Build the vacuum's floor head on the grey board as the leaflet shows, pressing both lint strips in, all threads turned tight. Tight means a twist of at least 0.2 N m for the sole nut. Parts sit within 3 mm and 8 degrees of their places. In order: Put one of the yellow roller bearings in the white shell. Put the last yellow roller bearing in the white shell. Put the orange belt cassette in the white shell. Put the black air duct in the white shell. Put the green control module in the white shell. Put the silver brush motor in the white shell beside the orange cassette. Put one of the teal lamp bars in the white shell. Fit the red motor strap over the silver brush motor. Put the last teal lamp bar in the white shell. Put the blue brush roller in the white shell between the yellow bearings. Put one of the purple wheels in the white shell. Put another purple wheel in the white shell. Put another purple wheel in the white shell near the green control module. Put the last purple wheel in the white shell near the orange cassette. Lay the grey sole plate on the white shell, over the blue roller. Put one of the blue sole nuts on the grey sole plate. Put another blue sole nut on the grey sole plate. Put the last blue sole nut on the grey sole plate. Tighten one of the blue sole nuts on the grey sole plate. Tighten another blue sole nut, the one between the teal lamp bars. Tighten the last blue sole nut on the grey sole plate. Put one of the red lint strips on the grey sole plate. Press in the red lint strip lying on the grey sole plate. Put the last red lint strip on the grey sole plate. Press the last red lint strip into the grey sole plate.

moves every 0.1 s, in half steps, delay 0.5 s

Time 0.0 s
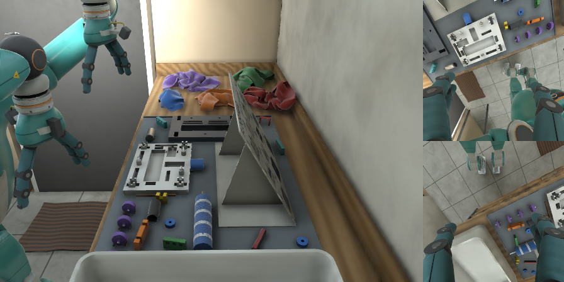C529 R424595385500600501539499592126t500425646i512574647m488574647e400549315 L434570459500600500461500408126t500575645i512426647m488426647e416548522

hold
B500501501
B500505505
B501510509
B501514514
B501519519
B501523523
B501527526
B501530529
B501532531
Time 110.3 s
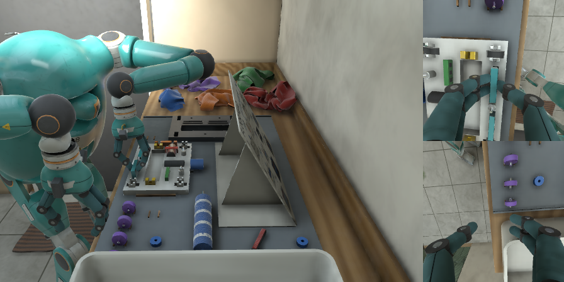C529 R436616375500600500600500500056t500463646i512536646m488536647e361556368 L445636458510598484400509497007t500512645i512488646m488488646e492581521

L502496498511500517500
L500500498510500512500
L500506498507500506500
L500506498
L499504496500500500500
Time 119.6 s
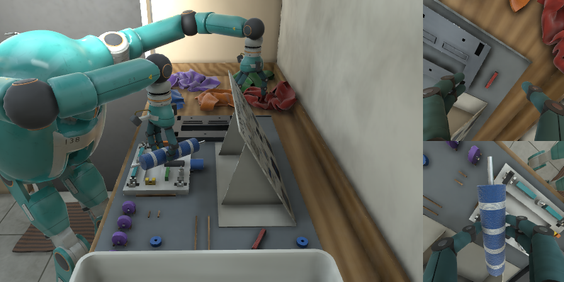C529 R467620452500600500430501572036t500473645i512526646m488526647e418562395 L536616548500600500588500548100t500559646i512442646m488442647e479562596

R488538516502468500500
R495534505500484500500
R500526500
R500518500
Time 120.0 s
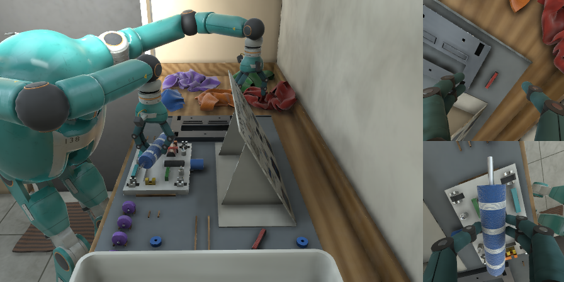C529 R459624463500600500402500519036t500473645i512526646m488526647e421564399 L536616548500600500588500548100t500559646i512442646m488442647e479561596

R500510500
R500504500
R500502500
hold
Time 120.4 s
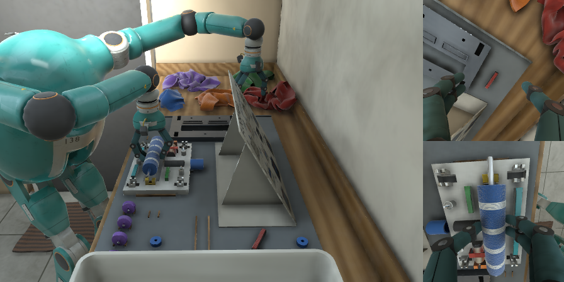C529 R457632466500600500400500497036t500473645i512526646m488526647e422570400 L536616547500600500588500548100t500559646i512442646m488442647e479562596

hold
R500500500
hold
hold
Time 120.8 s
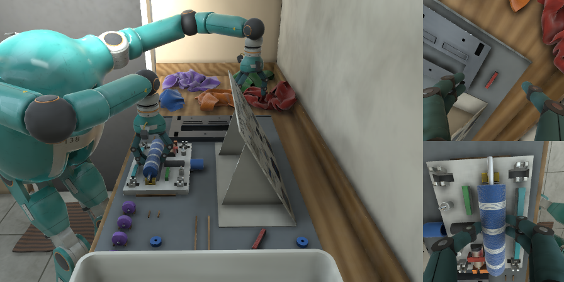C529 R457634466500600500400500498036t500473645i512526646m488526647e422572400 L536616547500600500588500548100t500559646i512442646m488442647e479561596

R500502500504500499500
R500502500508500500500
R500502498
R500502498502500500500
R500504500
R500506500e500496500
R500506500
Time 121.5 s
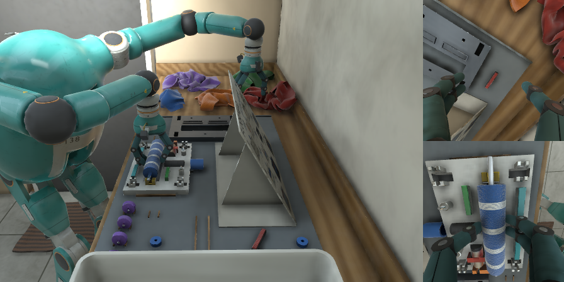C529 R457635466501600501400501498036t500473645i512526646m488526647e422572399 L536616548500600500588500548100t500559646i512442646m488442647e479561596

R500506500
hold
hold
hold
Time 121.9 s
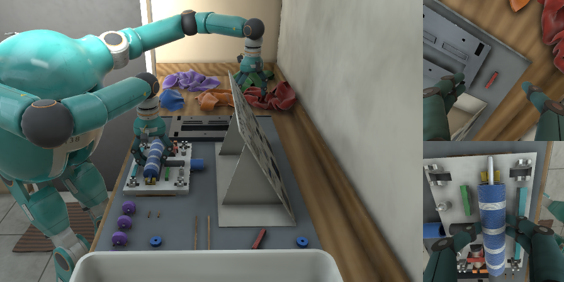C529 R457635466500600504400500498036t500473645i512526646m488526647e421573398 L536616548500600500588500548100t500559646i512442646m488442647e479561596

R500500500t500508498i500494498m500493498
Rt500499500i500499500m500499500
Rt500499500i500502500m500502500
Rt500498500i500503500m500503500
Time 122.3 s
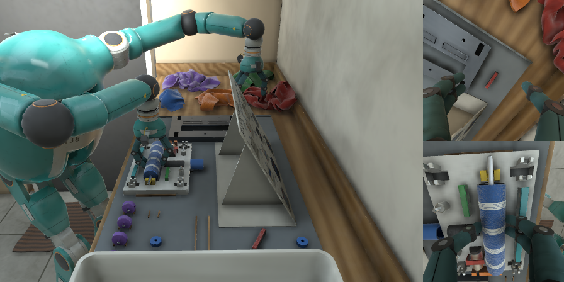C529 R457637466500600504400500498036t500473645i512526646m488526647e421573398 L536616548500600500588500548100t500559646i512442646m488442647e479562596

Rt500497500i500504500m500504500
hold
Rm500503500
hold
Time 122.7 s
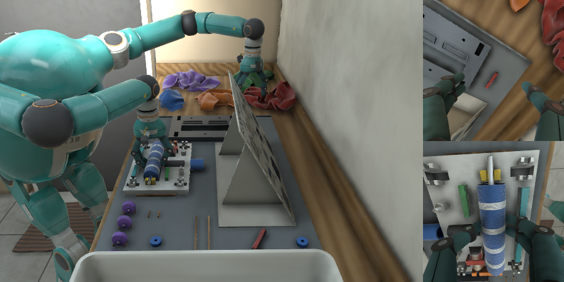C529 R457637466500600504400500498038t500472645i512527646m488526647e421573398 L536616548500600500588500548100t500559646i512442646m488442647e479562596

Rt500499500i500501500m500501500
hold
R500496500
R500492500
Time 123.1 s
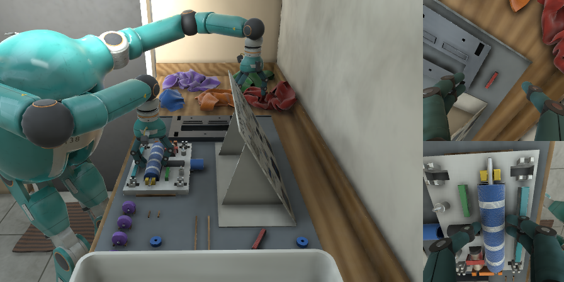C529 R457637466500600504400500498044t500469645i512530646m488530647e421573398 L536616548500600500588500548100t500559646i512442646m488442647e479562596

R500488500
R500486500
R500488500
R500494500
hold
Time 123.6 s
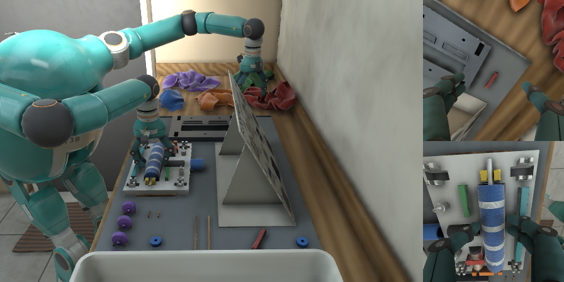C529 R457637466500600504400500498046t500468645i512531646m488531647e421573398 L536616548500600500588500548100t500559646i512442646m488442647e479562596

hold
R499478496500506500500t500508500i500492500m500491500
R497460487500518500500t500501500i500499500m500498500
R492458461500542500500t500507499i500495500m500494499
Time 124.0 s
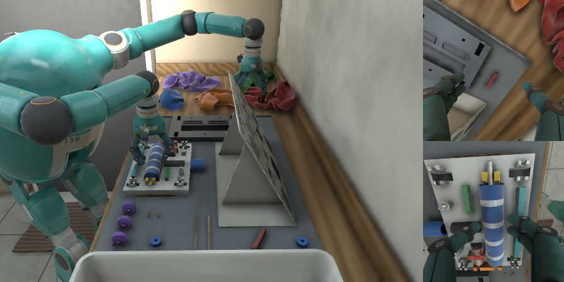C529 R457634466500600504400500498046t500468645i512531646m488531647e421572398 L536616548500600500588500548100t500559646i512442646m488442647e479562596

R486470433498568502500t500504500i500496500m500495500
R481480418498582502500e446474447
R480490412498588502500t500504500i500496500m500496500 L500500500
R480496412498588502500t500501500i500500501m500499500
